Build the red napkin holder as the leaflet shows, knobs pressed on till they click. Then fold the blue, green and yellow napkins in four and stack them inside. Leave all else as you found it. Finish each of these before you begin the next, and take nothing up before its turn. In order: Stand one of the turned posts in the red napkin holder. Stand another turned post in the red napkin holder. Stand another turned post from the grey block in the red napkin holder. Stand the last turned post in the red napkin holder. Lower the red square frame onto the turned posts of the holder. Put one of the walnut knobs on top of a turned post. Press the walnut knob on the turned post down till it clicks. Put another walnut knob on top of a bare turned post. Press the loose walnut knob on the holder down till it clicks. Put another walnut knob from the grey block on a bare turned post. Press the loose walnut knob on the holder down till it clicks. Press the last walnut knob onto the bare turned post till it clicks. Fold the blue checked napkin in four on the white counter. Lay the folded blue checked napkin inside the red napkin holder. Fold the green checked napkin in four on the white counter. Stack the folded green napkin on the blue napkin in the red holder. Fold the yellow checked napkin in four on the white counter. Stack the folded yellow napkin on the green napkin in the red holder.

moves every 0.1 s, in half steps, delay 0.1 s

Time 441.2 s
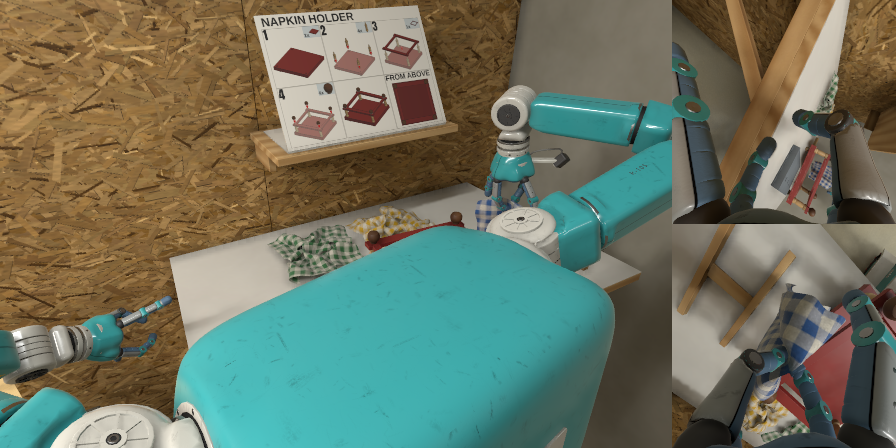C529 R590601452515599508408517464000t500498623i571500623m500510623r429500623e635553399 L400638408544548576443449565026t500520623i594500610m500480623r408500612e378565313

hold
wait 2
Re494482495
Re490470491
Re488468489
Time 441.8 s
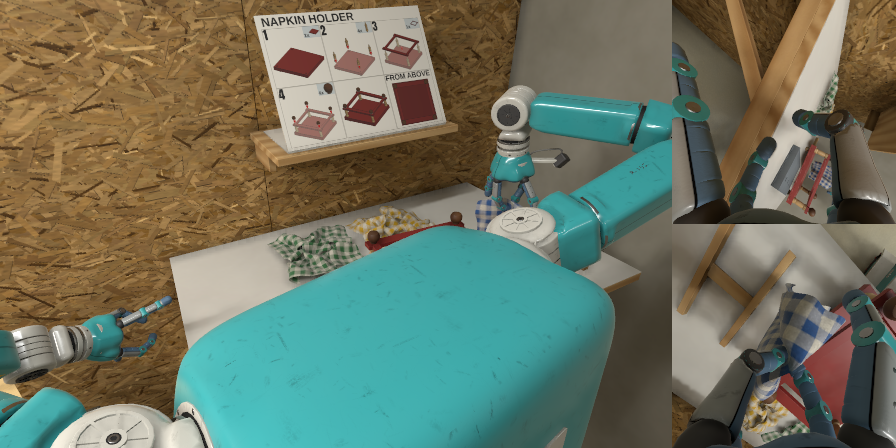C529 R590601452515599508408517464000t500498623i571500623m500510623r429500623e635552399 L400638408544548576443449565026t500520623i594500610m500480623r408500612e378565313

Re487468488
Re485466486
Re484466488
R501498499e481466488
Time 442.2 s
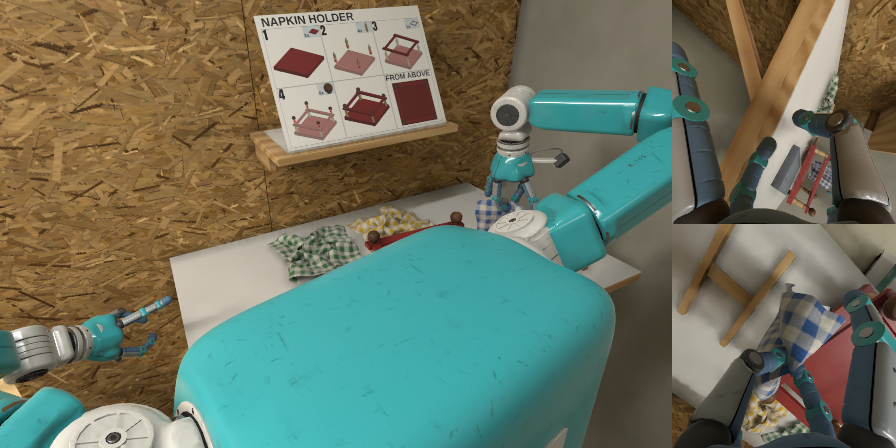C529 R590601452516598508408517464000t500498623i571500623m500510623r429500623e632545396 L400638408544548576443449565026t500520623i594500610m500480623r408500612e378565313

Re478464488
Re477462487
R501498499500502500500e474462487
Re471462487
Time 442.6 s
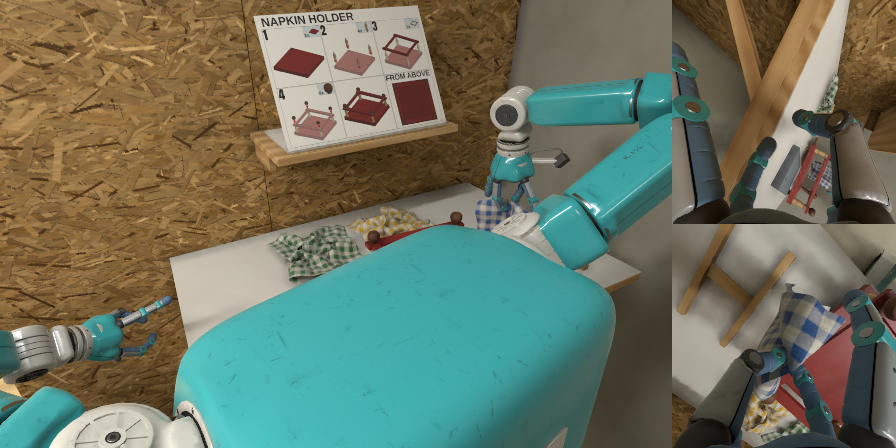C529 R590601452516598508408517464000t500498623i571500623m500510623r429500623e626535393 L400638408544548576443449565026t500520623i594500610m500480623r408500612e378565313

R499498499e473466488
R496498499501500499500e486484498
R493498496503500497500e500504506
R487500493503500494500e506510511
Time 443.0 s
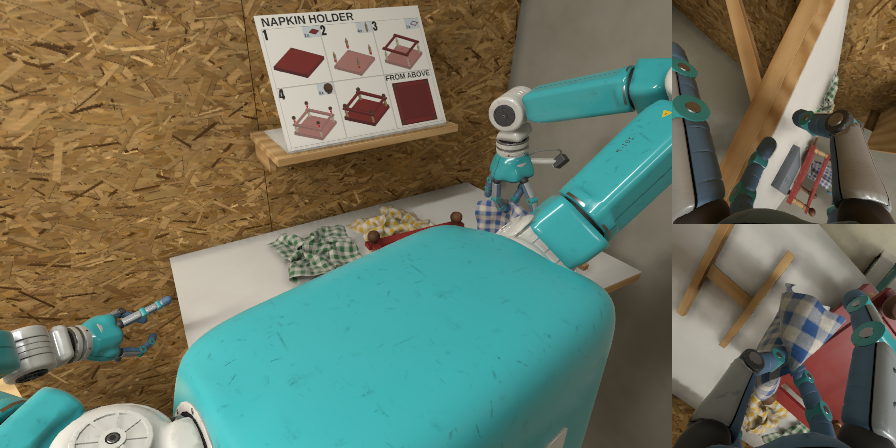C529 R589601452517598508408518465000t500498623i571500623m500510623r429500623e623531392 L400638408544548576443449565026t500520623i594500610m500480623r408500612e378565313

R480504490504500493500e504510517
R474504487504500490500
R471504484505500488500
R471506484507500487500
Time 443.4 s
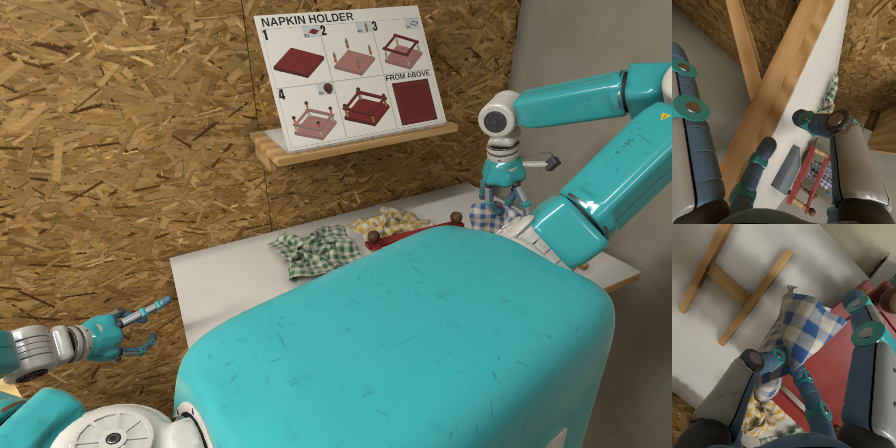C529 R585602450523597511410525465000t500498623i571500623m500510623r429500623e623532396 L400638408544548576443449565026t500520623i594500610m500480623r408500612e378565313

R470506486507500487500
R470506486505500488500
R470506486505500488500
R470506486504498487500
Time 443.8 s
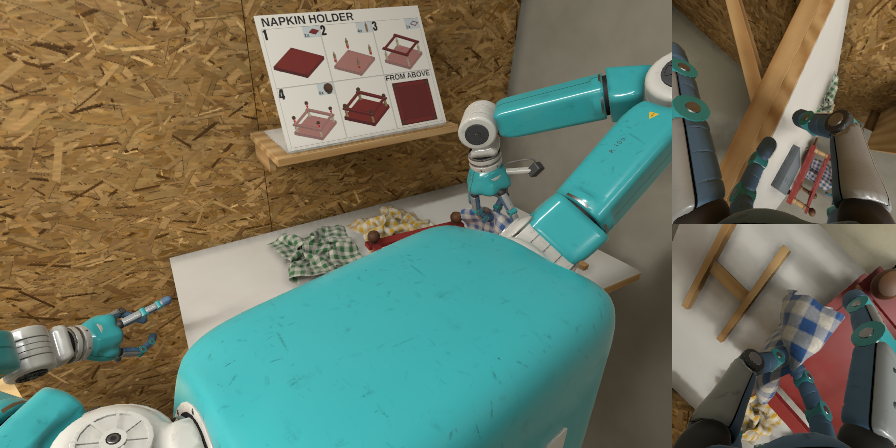C529 R578603447532594515413535466000t500498623i571500623m500510623r429500623e621535405 L400638408544548576443449565026t500520623i594500610m500480623r408500612e378565313

R470506488504498487500
R474506490504500490500
R477508490505500491500e478516545
R475508488505500491500e457478523
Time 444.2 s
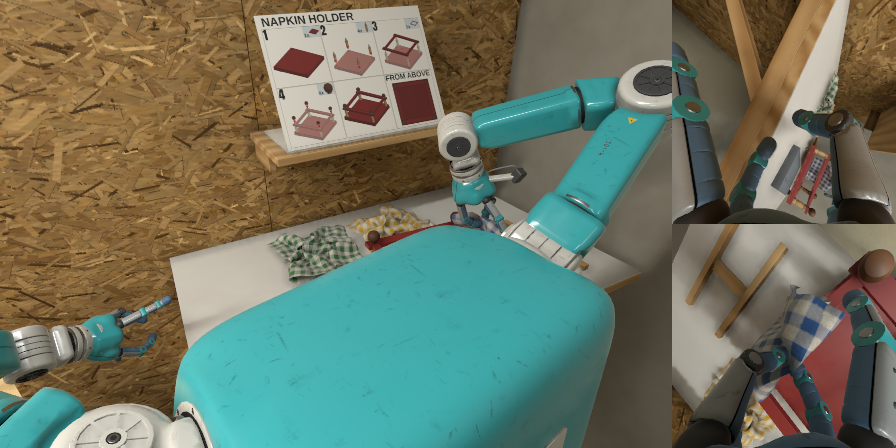C529 R572605445539590518416543467000t500498623i571500623m500510623r429500623e619540415 L400638408544548576443449565026t500520623i594500610m500480623r408500612e378565313

R471510487505502491500e437446507
R470512486505500491500e428446504
R471514487504500490500e433464511
R473514488504500490500e438478517
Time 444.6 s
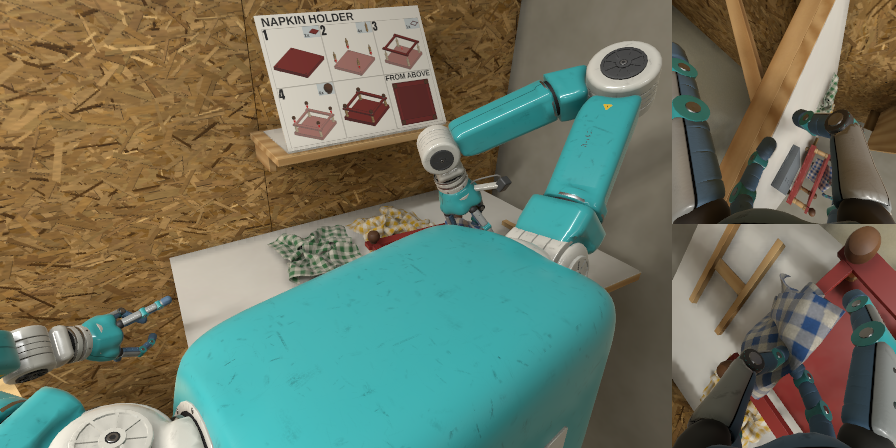C529 R566608442546586522420551469000t500498623i571500623m500510622r429500623e603530419 L400638408544548576443449565026t500520623i594500610m500480623r408500612e378565313

R473512488504500493500e444488519
R473512488503500497500e454496520
R473514488501500499500e461502521
R475516488500500500500e468510523
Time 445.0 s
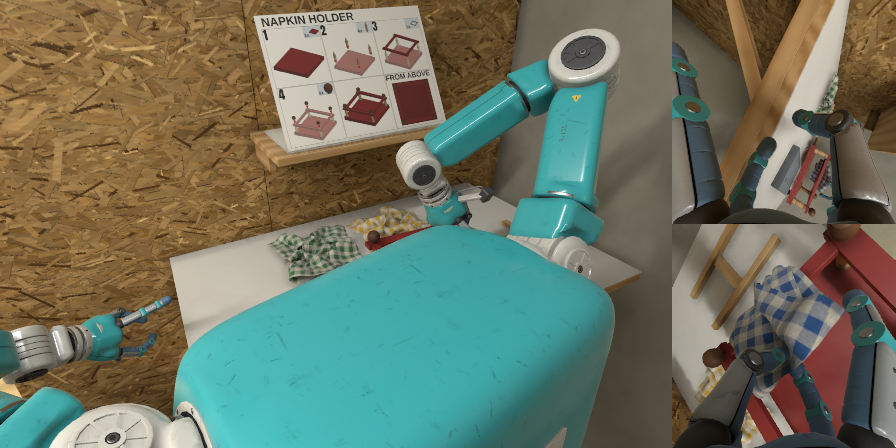C529 R560611441550583524422556471000t500498623i571500623m500510622r429500623e595528422 L400638408544548576443449565026t500520623i594500610m500480623r408500612e378565313

R475516488499500504500e477514522
R478514491e482512519
R483510492499500504500e485510513
R487508493e491510510
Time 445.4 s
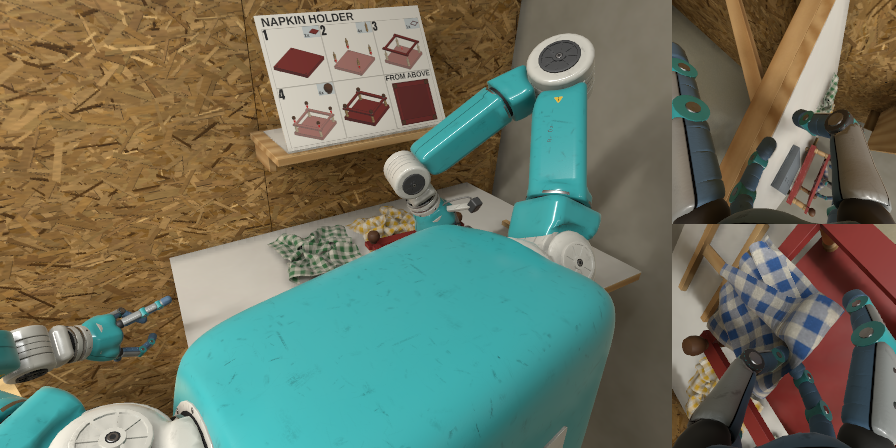C529 R554615438549584523421554471000t500498623i571500623m500510622r429500623e588531428 L400638408544548576443449565026t500520623i594500610m500480623r408500612e378565313

R491504495499500501500e496510510
R497500497e499508507
hold
hold
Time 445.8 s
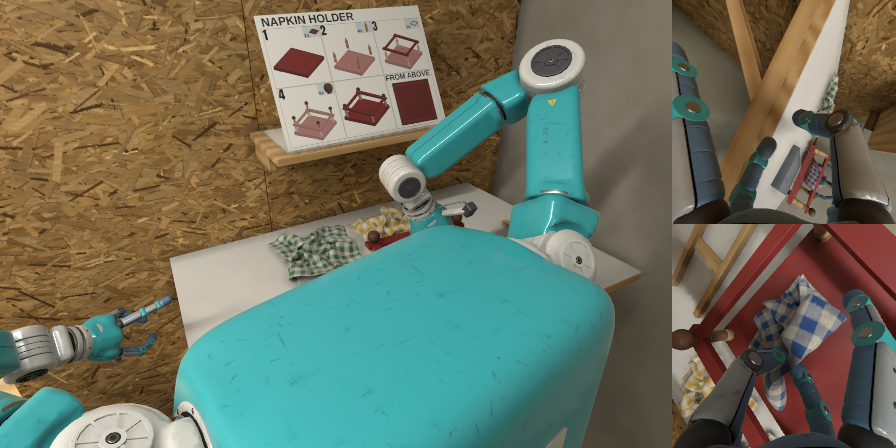C529 R552617438548585522421553470000t500498623i571500623m500510622r429500623e587532429 L400638408544548576443449565026t500520623i594500610m500480623r408500612e378565313

hold
hold
R497498497
R493500496500500503500e499508507
R488502495499500504500e499512510
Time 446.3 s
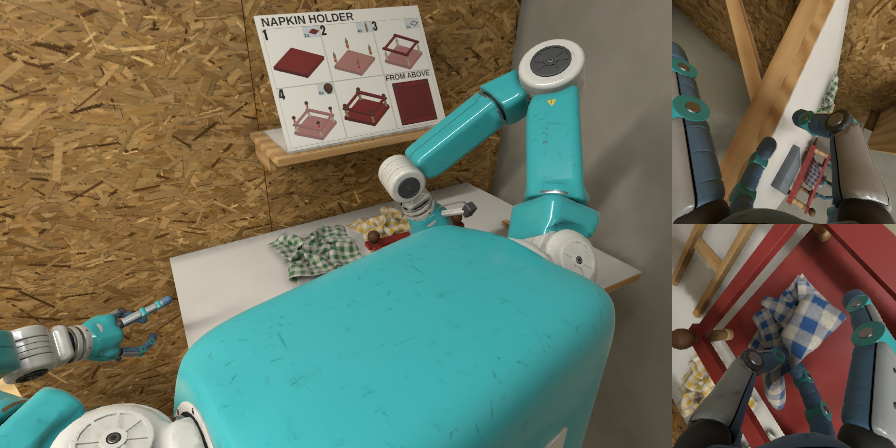C529 R552617437548585523421553470000t500498623i571500623m500510622r429500623e587532429 L400638408544548576443449565026t500520623i594500610m500480623r408500612e378565313

R486506492497500506500e495510512
R481506491497500506500e491508510
R480506490497500506500e489508509
R481508491497500506500e492510509
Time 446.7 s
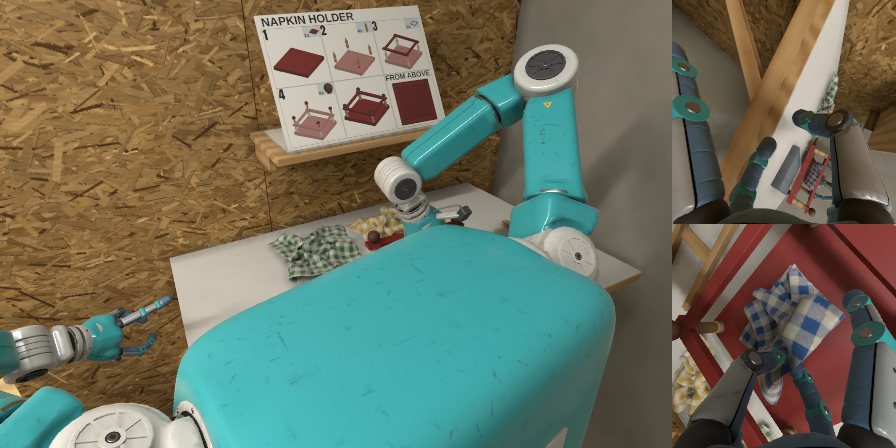C529 R547619436544587521418549469000t500498623i571500623m500510622r429500623e586535432 L400639408544548576443449565026t500520623i594500610m500480623r408500612e378565313

R481508491498500509500e496512510
R484510491495500512500
R486512492494500516500
R490514493492500517500
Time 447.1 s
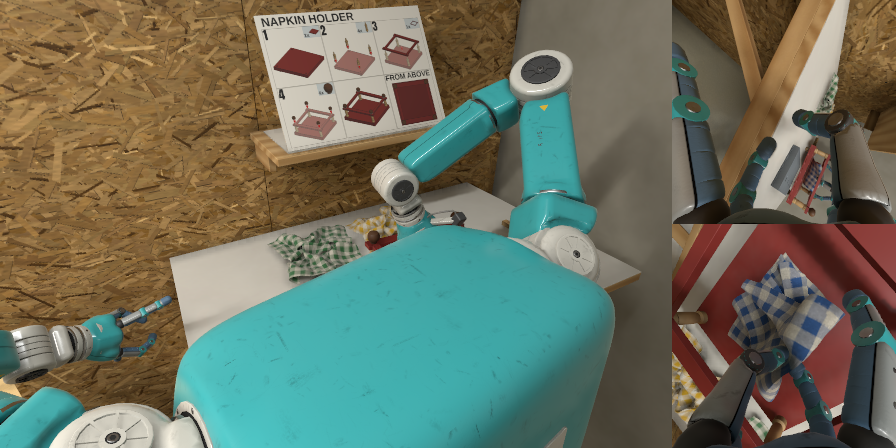C529 R544621434538591518415542468000t500498623i571500623m500510622r429500623e585536433 L400638408544548576443449565026t500520623i594500610m500480623r408500612e378565313

R491514495491500516500
R493512496495500512500
R496506496498500509500
hold
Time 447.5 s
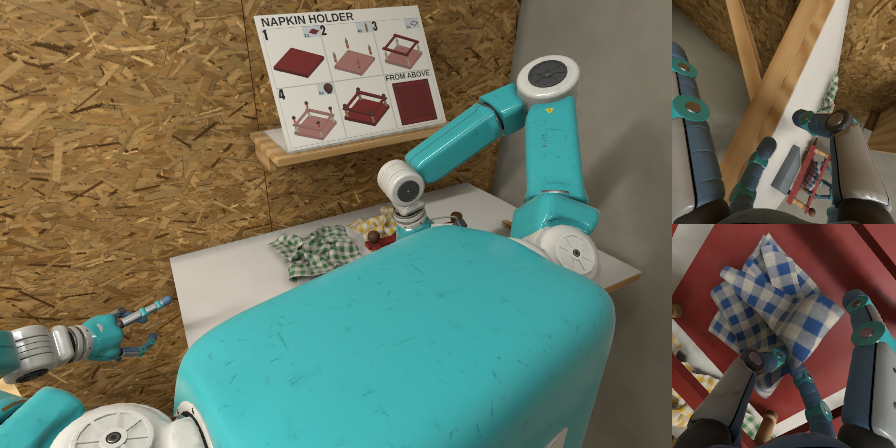C529 R541624433529595514412532466000t500498623i571500623m500510623r429500623e589539434 L400638408544548576443449565026t500520623i594500610m500480623r408500612e378565313

R501498499
R500498500
hold
hold
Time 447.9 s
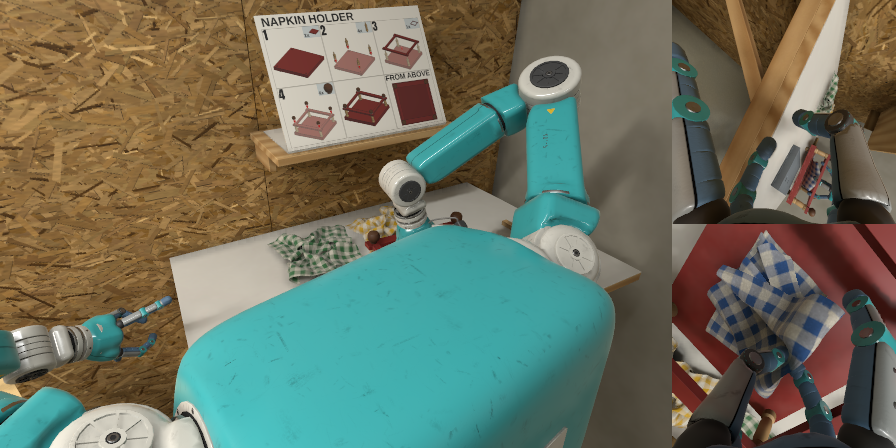C529 R541625433527595514411531465000t500498623i571500623m500510623r429500623e590539434 L400638408544548576443449565026t500520623i594500610m500480623r408500612e378565313

hold
R501500499499500501500
R501504499497500506500
R500508497495500509500
R500512497493500513500
R500514497493500513500
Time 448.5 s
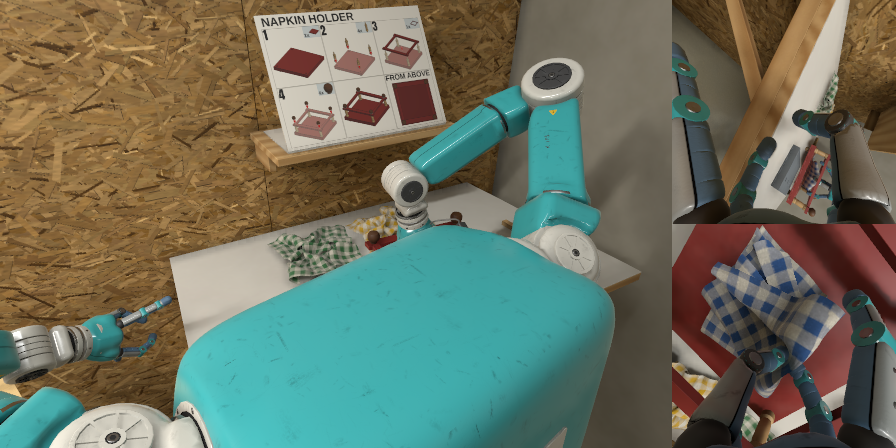C529 R541626433524596512410527465000t500498623i571500623m500510623r429500623e592540434 L400638408544548576443449565026t500520623i594500610m500480623r408500612e378565313

R501516499493500513500
R501516499493500513500
R500514497493500513500
R500512497496500510500
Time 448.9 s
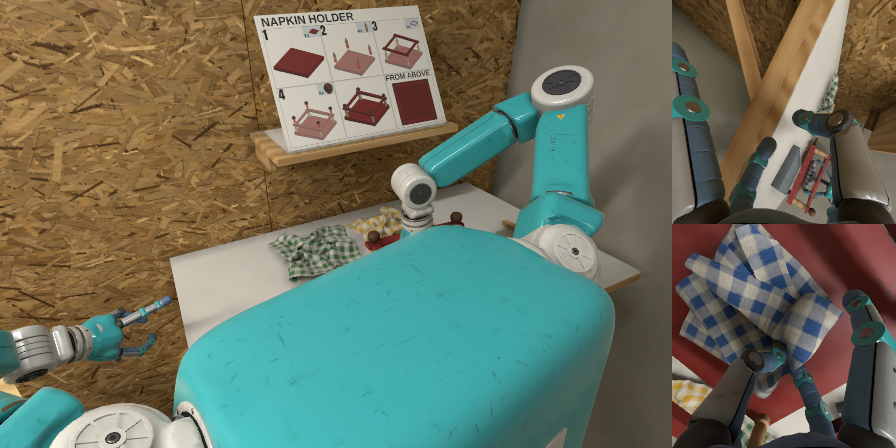C529 R541630433514599507408516464000t500498623i571500623m500510623r429500623e597543434 L400638408544548576443449565026t500520623i594500610m500480623r408500612e378565313

R501508499497500506500
hold
R500498500
hold
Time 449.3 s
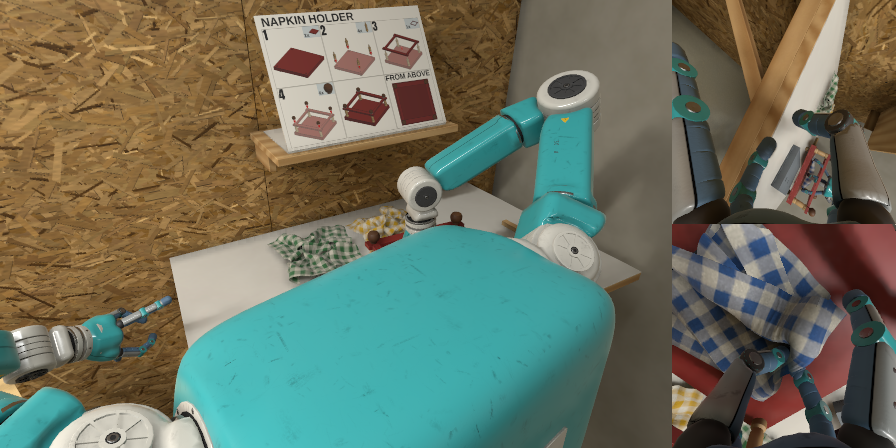C529 R541632433510599504408511463000t500498623i571500623m500510623r429500623e599545434 L400638408544548576443449565026t500520623i594500610m500480623r408500612e378565313

hold
Rt500527475m500461463
Rt500505492m500486490
Rt500485499m500511500
Rt500483500m500512501
Rt500482502
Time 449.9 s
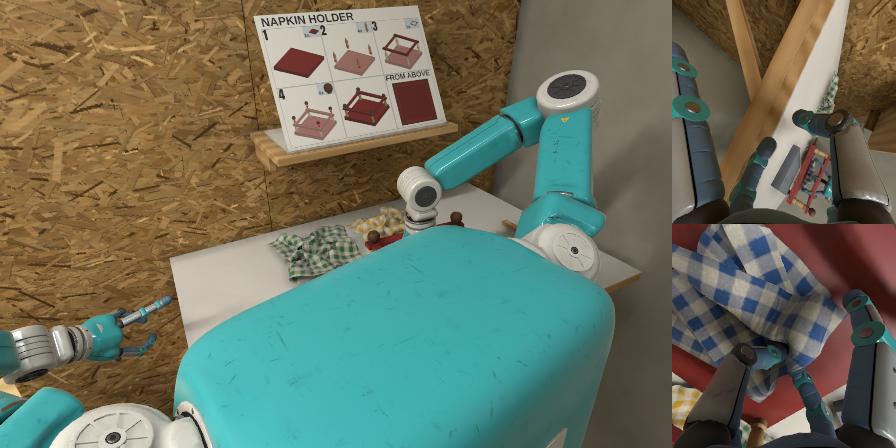C529 R541632433510599504408511463005t500492621i571500623m500510621r429500623e599545434 L400638408544548576443449565026t500520623i594500610m500480623r408500612e378565313

Rt500489502
hold
Rm500502500
Rm500503500
